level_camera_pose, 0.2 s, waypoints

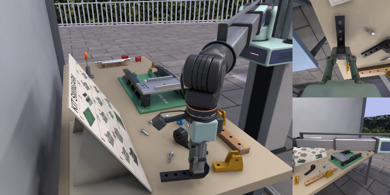R 112 370 412, 0 100 0, -11 0 99, 23. Base. Camera 1237, -1 43 91, 100 3 0
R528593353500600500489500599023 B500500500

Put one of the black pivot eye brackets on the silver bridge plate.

R524587365500600500507500600000
